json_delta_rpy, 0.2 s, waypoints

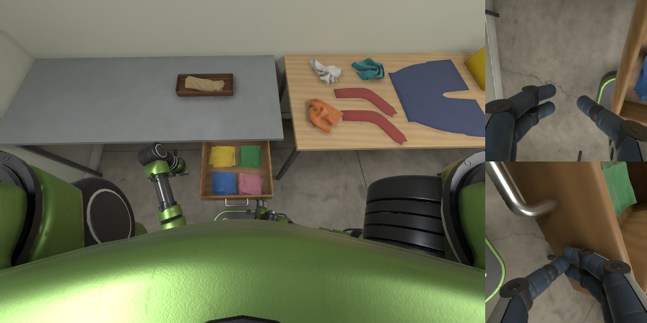R 233 -92 712, 73 2 -69, 66 -32 68, 0, tips 0 -5 145, 12 4 146, -12 4 146. L 336 317 902, 0 31 -95, 2 -95 -31, 24, tips 0 21 145, 12 -20 146, -12 -20 146. Base. Head 0 69. Camera 86 0 1711, 36 0 -93, 0 -100 0

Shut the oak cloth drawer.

{"right": {"position": {"x": 12.1, "y": 0.9, "z": -0.1}, "rotation": {"roll": 0.0, "pitch": -1.2, "yaw": 0.0}, "thumb": {"thumb_x": 0.0, "thumb_y": 2.6, "thumb_z": -1.0}, "index": {"index_x": 0.0, "index_y": 1.0, "index_z": 0.5}, "middle": {"middle_x": 0.0, "middle_y": -2.1, "middle_z": -0.8}}, "left": {"position": {"x": 0.3, "y": -0.1, "z": -0.1}, "thumb": {"thumb_x": 0.0, "thumb_y": 0.1, "thumb_z": -0.3}, "index": {"index_x": 0.0, "index_y": -0.1, "index_z": -0.1}, "middle": {"middle_x": 0.0, "middle_y": -0.5, "middle_z": 0.0}}, "base": {"forward": 0.1, "left": 0.2, "turn_left": 0.0}, "head": {"pan": 0.1, "tilt": 0.0}}
